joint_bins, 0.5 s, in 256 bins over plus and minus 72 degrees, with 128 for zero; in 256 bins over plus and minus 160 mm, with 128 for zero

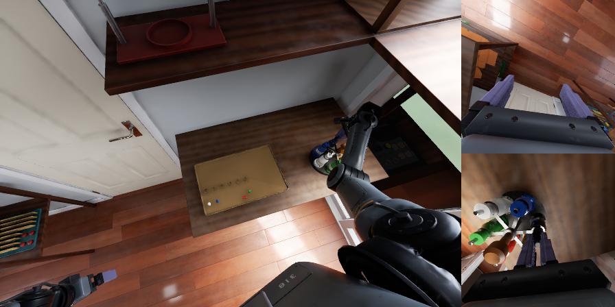R joints 16 29 59 58 8 -90 47, 291 -758 170, 0 0 -100, 88 -47 0, 14. L joints 11 85 -35 119 -71 -16 119, 301 438 252, 0 0 -100, 0 100 0, 94. Torso joints 772. Base. Head -31 66. Camera 211 -31 942, 35 -22 -91, -52 -85 0

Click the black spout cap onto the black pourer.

128 128 128 126 128 130 128 70 128 128 128 128 128 128 128 255 128 128 128 128 128 128
